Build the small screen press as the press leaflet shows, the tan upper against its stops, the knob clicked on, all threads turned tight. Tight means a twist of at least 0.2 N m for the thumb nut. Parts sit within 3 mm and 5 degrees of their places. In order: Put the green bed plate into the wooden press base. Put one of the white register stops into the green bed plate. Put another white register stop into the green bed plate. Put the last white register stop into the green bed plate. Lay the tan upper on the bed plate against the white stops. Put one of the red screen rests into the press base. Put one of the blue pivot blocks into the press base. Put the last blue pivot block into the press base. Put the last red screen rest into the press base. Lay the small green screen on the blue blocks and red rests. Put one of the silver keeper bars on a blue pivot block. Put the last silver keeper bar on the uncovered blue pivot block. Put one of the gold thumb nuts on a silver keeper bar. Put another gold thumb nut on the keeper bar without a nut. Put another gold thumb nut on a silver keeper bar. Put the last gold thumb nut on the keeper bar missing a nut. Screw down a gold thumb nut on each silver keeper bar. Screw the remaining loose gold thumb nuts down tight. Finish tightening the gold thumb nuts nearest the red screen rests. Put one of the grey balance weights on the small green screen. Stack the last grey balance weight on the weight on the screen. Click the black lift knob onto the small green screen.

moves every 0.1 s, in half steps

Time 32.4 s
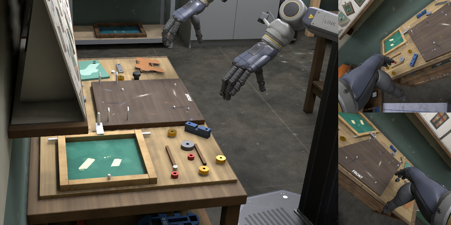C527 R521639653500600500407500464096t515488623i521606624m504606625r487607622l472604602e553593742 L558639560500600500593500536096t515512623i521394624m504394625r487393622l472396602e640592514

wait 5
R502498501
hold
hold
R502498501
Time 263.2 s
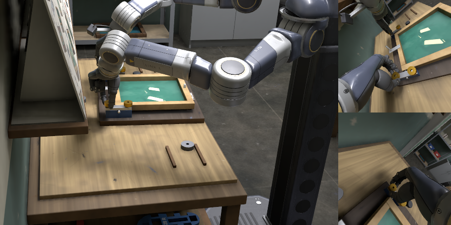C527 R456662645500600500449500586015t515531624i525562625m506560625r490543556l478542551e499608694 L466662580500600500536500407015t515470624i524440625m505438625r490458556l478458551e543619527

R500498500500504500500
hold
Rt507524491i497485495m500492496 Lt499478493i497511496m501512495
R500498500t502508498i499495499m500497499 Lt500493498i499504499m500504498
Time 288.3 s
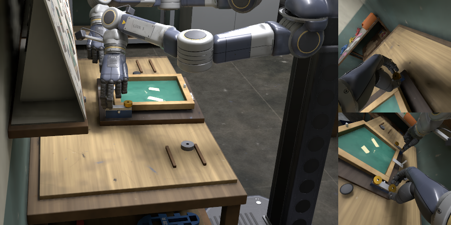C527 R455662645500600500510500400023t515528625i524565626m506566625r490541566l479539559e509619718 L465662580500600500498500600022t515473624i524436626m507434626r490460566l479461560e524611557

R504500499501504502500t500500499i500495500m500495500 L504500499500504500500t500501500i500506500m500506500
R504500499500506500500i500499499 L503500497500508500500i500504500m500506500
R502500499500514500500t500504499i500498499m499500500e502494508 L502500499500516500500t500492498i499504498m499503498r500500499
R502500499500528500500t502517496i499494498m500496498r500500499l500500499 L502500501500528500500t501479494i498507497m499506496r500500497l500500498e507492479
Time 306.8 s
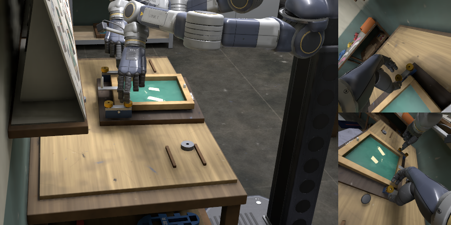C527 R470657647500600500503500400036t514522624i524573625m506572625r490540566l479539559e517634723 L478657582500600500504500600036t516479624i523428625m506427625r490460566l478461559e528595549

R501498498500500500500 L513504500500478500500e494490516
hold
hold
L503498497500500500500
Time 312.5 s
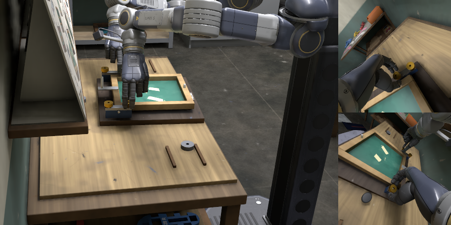C527 R470662647500600500509500400029t516524624i524569625m507568625r490541565l479538558e517635722 L480662582500600500490500599029t516476624i524431625m506431625r490460564l479461559e526589554

R502498499l500501501 Lt499500500r500500502
Rr500499501
Rt499504500i500496500m500495500 Lt499495500i500504500m501505500
L503498497500502500500
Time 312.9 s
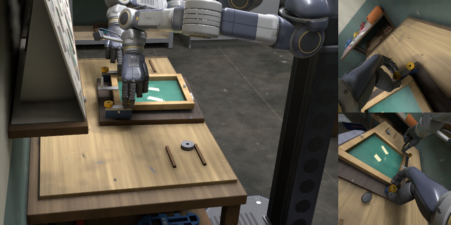C527 R470662647500600500509500400025t515526624i524567625m507566625r490540566l479539559e517635722 L480662582500600500490500600025t515473625i524433625m506434625r490460566l479461560e526589554

R502498499502502499500i500496500m500495500 L503498497500504500500t500495500i500504500m500505500
Rt500498500i500496500m500495500 L501498498500504500500t501500500i500504500m500505500
R502500499501508502500i500496500m499500500 L501500498500510500500i500504500m500505500
R502500499501520502500i500495500 L501500498500520500500i500504500m500505500
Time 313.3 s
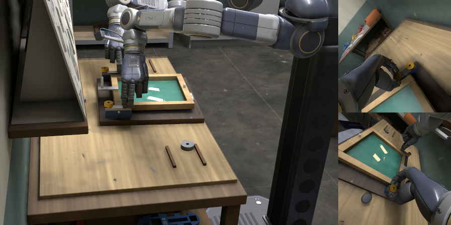C527 R470662647500600500504500400023t515525624i524562625m506563626r490540566l479539559e517635722 L479662582500600500497500600020t515474625i524437625m507439626r490460566l479461560e527589553

R502498499500536500500i500495500e516504518 L502498499500536500500t500497499i499500500m500501499
R502498499500554500500t501506499i499498499m500496499 L502498499500554500500t500485496i499504498m500504497r500500499l500500499
R502498501500566500500t502518496i498493497m500490497r500500498l500500498 L502498499500564500500t501474491i498510496m499509495r500500497l500500497e523476464
R501498502500570500500t503528491i497488495m500485494r500500497l501500497 L500498500500568500500t502468488i498514495m499513494l501500497
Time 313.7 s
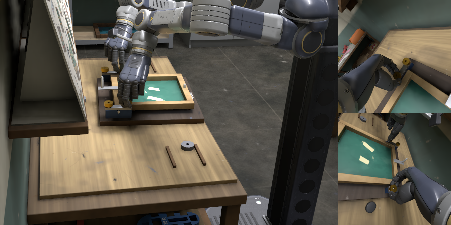C527 R470662647501600500463501407017t514529623i524560625m506563626r490540565l478539558e522637727 L480662582501600500538500593016t519471624i524438625m506440624r490460564l479461558e530585547

R500498500501554502500t503527490i498487495m499484493r500500497 L499498498500554500500t499469488r500500497
R498498501501526502500t505523492i498488496m499485493r500500497l501501497 L499498498501526502500i498514495r500500497l501499498
Rt507526490i498488495m499483492r500500497 Lt493471488l500500498
Rt508526490r500500497l500500498 Li498515495r500500497l500500498
Rt508526490r500500497l500500498 L500498500500500500500t492471488l500500498
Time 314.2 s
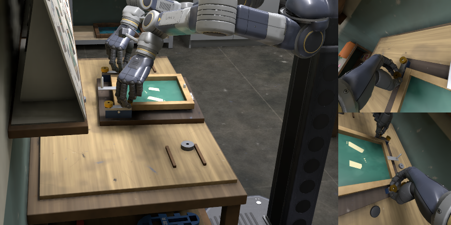C527 R470662646500600500447500415015t512530623i525559624m507563625r490540561l479540555e524638728 L480662582500600500554500584015t522470624i523438625m505441624r490460560l479460555e534583543

Rl500500498 Lt491471488r500499497l500499498
Rr500501497l500501498
R499498502500524500500 L500498500500524500500t490471488l500499498e511488488
R499500502500564500500t509526489l500501498 L498498501500564500500t489471488r499499498
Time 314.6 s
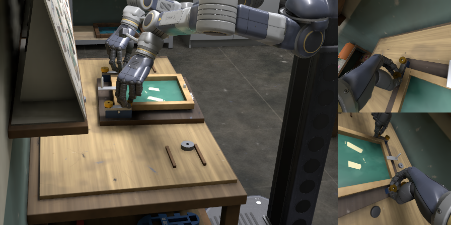C527 R470662646500600500441501419016t512530623i525559624m507563625r490540558l478541552e524638728 L480662582501600500559500580015t522470624i523438625m505441624r490459558l479459553e535582542

R499498502500570500500 L500498500501568502500
R498498501501538502500t509526490i496488495r500501499l500501499 L502498499501538502500e522492475
R499498502 Lm500509496r500498499l500499499
R499498504500502500500t511527490r499502499
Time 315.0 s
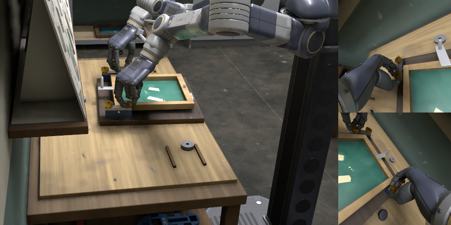C527 R470662646500600500419500441016t511530623i524559624m507563625r490541557l478542551e524640727 L480662581500600500581500558014t514469624i524437625m505443624r490458556l478459551e540580535

hold
Rt506514496i498494498m499491496r500501500 Lt498485495i499508497m500504498r500501500
R499498502502500499500t499500500i501500500m500499500r501499500 L499498502500500500500t501500500i500501500m501500500l500501501
R499498504502496499500t500499500i500501500m500501500 L499498502500494500500t500501500i500499500m500498500
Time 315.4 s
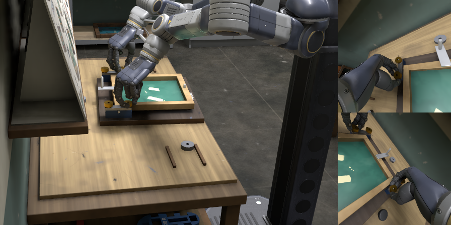C527 R470662646500600501420500441018t510528623i525559625m507564626r490542556l478542551e524639727 L480662581500600499581500559017t515472624i524436626m506442624r490458556l478459551e540580535

R499498504500488500500t501498500i500503500m500503500r500499500 L499498504500488500500t499502500i500497500m500497500
R499500504500468500500t501497500i500504500m500504500e503490510 L499500504502468499500t499502500i500496500m500496500
R502500501500440500500t501496500i500506500m500505500r500499502l500499501 L501500502502438499500t500504500i500495500m500492500r500501502l501500501
R502500501499420498500t502498500i499506500r500499504l501497503 L502500501500420500500i500497500m501491501r500501504e458522556
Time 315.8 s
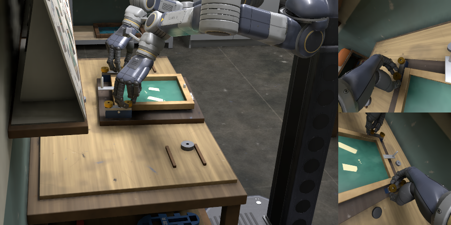C527 R470662647500600501443501418027t512525623i525566625m507568626r491541557l478541551e525638728 L479662582500600501557499582027t514475625i524431626m505435624r490459557l478459552e535582540

R502498499499414498500t503499501m500501500l500499504 L504500501498416501500t501501500i500499500l501502505
R503498497500414500500r500500506l500499503 L504498499500414500500m501498501r500501506l500501503e464526556
R503498497498416501500l500501504 L504498499500414500500l500501502
R503496497498434501500r500500504l501499504 L504498499499436498500r500500504l500500502
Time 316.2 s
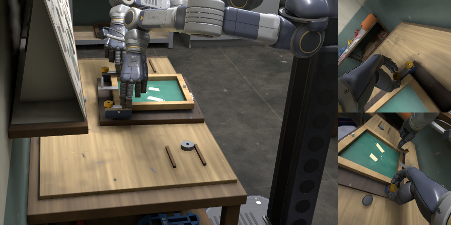C527 R470662647500600500502500400029t514524624i524569625m507569626r491540564l478540556e519634724 L479662582500600500498500600029t515476624i524431626m507431625r490460563l478460556e528587552

R503496497498468501500l501499504 L504500501499470498500r500500502
R504498499500492500500r499500502 L504500499r500500502
Rl500500501 Ll500500502
hold
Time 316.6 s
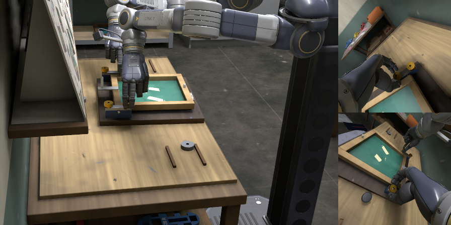C527 R470661647500600500510500401029t514525624i524569625m507569626r490540566l479539560e517634722 L480662582500600500490500600029t515476624i524431626m507431625r490460566l478461558e526590554

Rt501505500i500497501m500494500 Lt500494500i500505500m500505500l501500502
R500502500502504499500 L500500500501502502500
Rt500505500i500496500m500494499 L502500499501504502500t500495500i500506500m500506500
R502498499501504502500t500499500i500494500m500494500 L503498497500504500500t501501500i500506500m500506500
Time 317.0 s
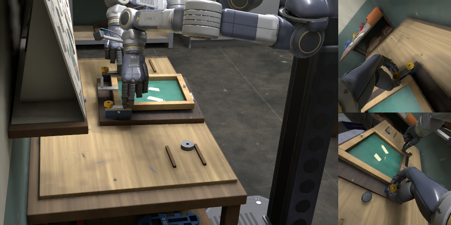C527 R470662647500600501508501400021t515528625i524565626m507564626r490540566l479539560e517634722 L479662582500600500492500600020t514472625i524436626m507437626r490460566l479461559e527589553

R504498499501510502500t500499500i500494500m500499500 L503498497500510500500i500506500m500506500
R502500499500520500500i500497500m500499499 L502500499500520500500t501492498i500503499m500503499e505490494
R502500501500536500500t501514497i499496498m499494497r500500499l500500499 L502500501500534500500t501478493i499507497m499506496r500500498l500500498
R502498501500554500500t502523493i498492497m499489496r500500497l501500497e526510524 L502498501500554500500t502468488i498512495m499510494r500500497
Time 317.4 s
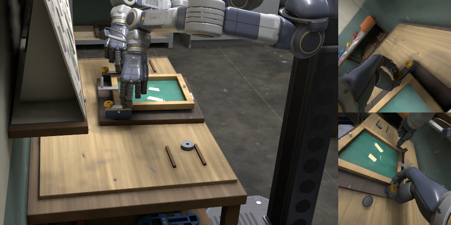C527 R470662647500600501487501401018t513529624i524562625m506562625r490540565l478539559e519635724 L480662582500600500513500599017t516470624i524437626m506439625r490460565l479461558e528587551

R502498501500566500500t503524492i498491496m499489495 L500498500500566500500t502468487i497515494m499512493l501500497
R502498499501570502500t506523492i498490496m499487494r500500497l501501497 L501498498501568502500i497516494m500513494r500500497e528476459
R499498498501554502500m499486494r500500497l501501497 L499496498501554502500t498471488r500500497l501500498
R498498501498526501500t511525491i498490497m499484493 L498496499500526500500t495471488i497517493m500511495r500500497l500500498
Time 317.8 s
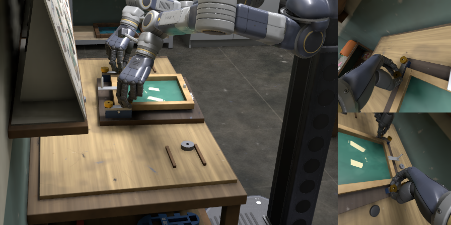C527 R470662647500600501447501415016t509530624i524560624m506564626r490540561l479540555e524637728 L480662582500600500553500585014t523469624i524437626m506443624r490460561l479460556e533583544

Rt513529488i498490496m499483492r500500497l500500498 L496496501500508500500t492471488m500509496r500500497l500500498
R498498501500502500500t513530488m499482492l500500498 Lt490471488m500508496l500500498
Ri497489496r500501497l500500498 L498496501501500502500r500499497l500499498
Rl500501498 Lt489471488l500499498
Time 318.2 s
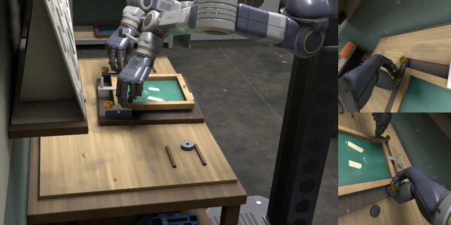C527 R470662647500600500446500416016t513531624i524560624m505563626r490540558l479540553e524638729 L480662582500600500554500584014t523469624i522437625m505442624r491460558l479460553e534583543

hold
R498498501502524499500 Lt488471488r499499499l500499499
R499498502502564499500r500501499l500501499
R496498501501570502500e493496496 Lt487471487r499499499l500499499
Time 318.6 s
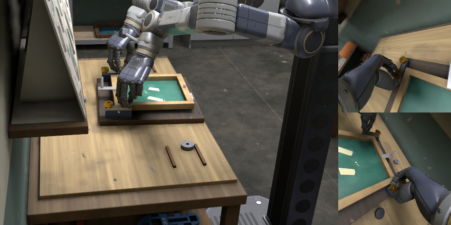C527 R470662646500600501425501434015t511531624i524560625m505563625r490541557l478541551e524638728 L480662582500600500554500584014t522469624i522437625m505442624r490459557l478459552e534583543

R496498501499538502500
Rt512529488r500501499 Lt485471487i499517494r500498499
hold
Rt514530488
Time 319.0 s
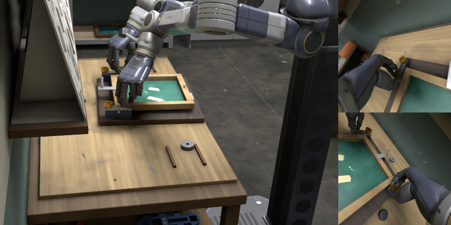C527 R470662646500600500419500441015t510531624i524559624m505562625r490542556l478542551e524637728 L480662582500600500554500584014t519469624i524437625m505441625r490457556l478458551e533583543

Rt507516495i499495498m500491496 Lt495485496i498509498m501505498r500501500
Rt499500500i500499500m500499500 L498498499t502500500i499500500m500501500
R497498503502496499500t500499500i500502500m500501500 L498498499500494500500t502501500i499498500m500499500
R497498505502488499500t501498500i499503500m500503500 L498498501500488500500t501502500i499497500m500498500
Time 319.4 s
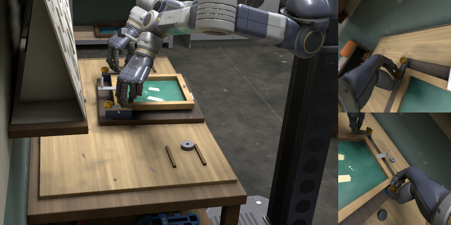C527 R470662646500600500421500439019t509528624i525561625m505564626r490542556l478542551e524637728 L480662582500600500551500586018t521472625i523436626m504441625r490458556l478458551e533583543

R499500504502468499500t501497500i500504500m500504500 L498498501501470502500t500502500i499496500m500496500
R501500502502440499500t502495500i500506500m500505500r500499502l500499501 L500498500501444502500t498504500i500496500m500492500r500501502l500501501e476516538
R502498501500422500500t503496500i499506500m501503500r500498506l501497503 L502498501500428500500t496503499m501491500r500501504l501503503
R502498499499416498500t504498500m501503500r500499505l501498505 L502500501500424500500t495502499m501494500l501502505
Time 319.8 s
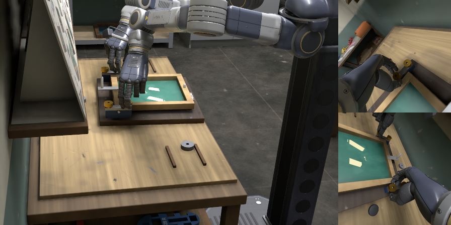C527 R469662647500600501456501410029t512524624i524568625m506568626r490541560l478540553e524636729 L479662582499600500511500599029t518475624i523431626m505431625r490459559l478460553e529586550

R503498497499414498500i499501501r500499503 L502500501500440500500r500501506l500501503
R503498497498414501500r500500502l500500502 L504500499500472500500t498500500m501500500l500500502e491508519
R503498497498434501500t501501500r500500502l500500502 Lr500500504l500500502
R504498499500468500500r500500502 L504496499500500500500r500500502
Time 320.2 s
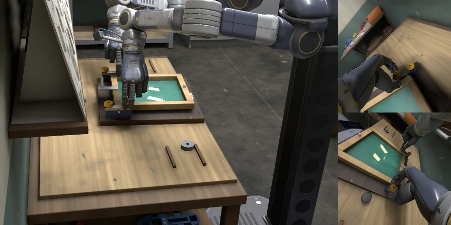C527 R469662647500600500509500400030t514524624i523568626m506569625r490541563l478539557e517633723 L479662582499600500491500600030t515476624i523431626m506431625r490460564l478461557e526589554

Rr500500502l500500502 Lr500500502l500500502
Rr500500502l500500502 L502498499
Rr500500502 Lr500500501l501500502
Rl501500501
Rt501503501i500494500m500495500 Lt500497500i501505499m500503500
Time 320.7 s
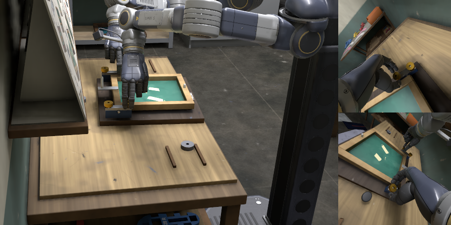C527 R469662647500600501510501400029t514525624i523568626m506569625r490540565l479539559e517633723 L479662582500600500491500600029t515476624i523431626m506431625r490460566l479461559e527589554

R501498498500502500500t501504501 L502500499t500496500i501506499m500504500
Rt500504500i500493500m500495500 L502500499500502500500i500505500m500504500
R501498498498504501500t500506500i500499500m500495500 L504500499500504500500t499496500i500504500m500504500
R502498499498506501500t500501500i500499499m500495500 L504500499500506500500t499501500i500504500m500504500
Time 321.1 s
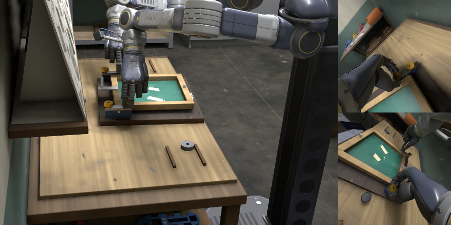C527 R469662647500600500507500400020t515528625i524564626m506563626r490540566l479539559e517633723 L479662582500600500493500600021t515473624i524437625m506436625r490460566l479461559e527589554

R502498499500514500500m500494500 L502500499500514500500i499500500m500504500
R502498499500526500500t500508498i499493498m500497498 L502500499500526500500i499500500m500504500
R502500499500544500500t502520494i499488497m500493496r500500498l500500498e521504521 L502498499502544499500t501494499i499503499m500502499
R504500499500562500500t503526491i498486496m500491495r500500497 L502498499500560500500t502482495i499509497m500506497r500499498l500500498
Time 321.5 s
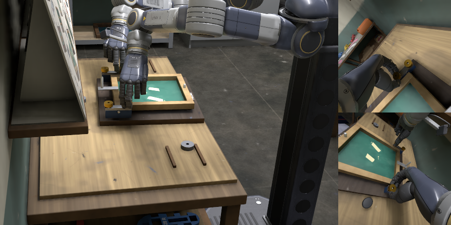C527 R469662647500600500481500402016t513530624i524562625m506560625r490540564l479539558e520634726 L479662582500600500519500598019t515472624i523437625m506439625r490460566l479461559e528587551

R504498499500568500500i498488496l501500497 L502498499500568500500t502482495i499510497r500500497e524476462
R502498499500564500500t507524492r500500497 L500498500500566500500t501481494i499511496m500507496r500500497l501500497
R501498498500540500500t510526491i497488496m499488495r500500497l501500498 L500498500501540502500t498479493i498513496m500509496r500500497
R499498498500516500500t513529489i497487495m498485493l500500498 L500498500501514502500t496477492i498514495m500509496r500500497l501499498
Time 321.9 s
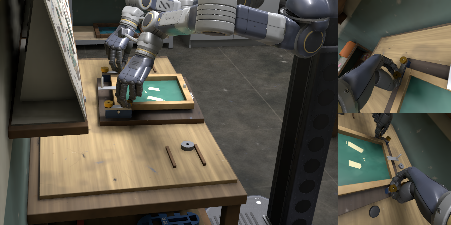C527 R470662646500600500447500415015t507531624i524559625m507562625r491540561l480539555e524636729 L480662582500600500553500585016t521470624i524438625m506441624r490460562l479461556e533583543

Rt516532487i497487495m498484492r499500497l500500498 Lt495474490i497516495m500510496r500500497l500500498
Rl500500498 Lt495472489i497516494m500510495r500500497l500500498
R500496500501506502500t517532487r500501497l500501498 Ll500500498
R502498499502540499500i497485494m501488494l500501498 Lt494473489r500499497l500499498
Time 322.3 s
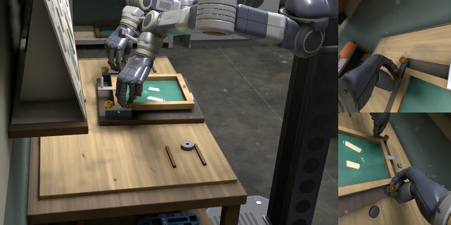C527 R469662647500600500441500419012t509532624i525561625m505558624r490541558l479540553e524636729 L480662582500600500554500584015t520470624i523438625m506440624r490460559l479460553e533583543

R501498498500574500500
R503496497500558500500t517531486i496483493m500490495r499501499l500501499e493500496
R503496497500524500500t520531486m499489495 Lt493473489r499499499l500499499
hold
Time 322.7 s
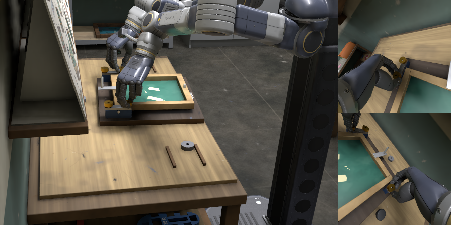C527 R468662648500600500418500443009t509534623i525561625m506555622r490542557l478541551e524636729 L480662582500600499554500584015t519470624i523438625m506440624r490459557l479459552e533583543

Rt519529487i496482493m499493497r500501499l500501499
Rt513524491i496484494m500496498 Lt497479492i499513496m500509496r500499499
Rt506509498i498494498m500501500l501500500 Lt497491498i500505499m500504499
Rt499499500i500500499m501503501r500499501l500499501 L500498500t500501500i500499500m500499500r500501500
Rt500498500i500502500m500505501 Lt500502500i499498500m500498500r500501501
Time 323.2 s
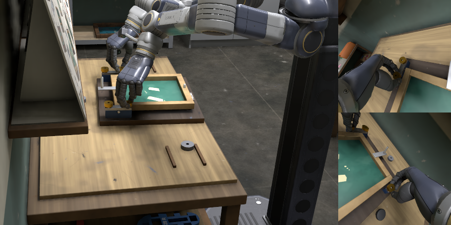C527 R468662648500600500418500443010t508533623i525562625m506553621r490542556l478541551e524636729 L479662582500600500554500584018t519471624i524438626m506438625r490458556l478459551e533583543

R508498491t500497500i500503500m500506501 Lt500503500i499497500m500497500
Rt501497499i500504500m500507501 Lt500504500i500496500m500497500
Rt504489500i500510500m501517503r500500503l501499502 Lt498510500i500489500m500488500r500500502l500501501
Rt507482501i499513500m501524503r500499504l501498503 Lt497511500i500487500m500486500r500501506l501502506
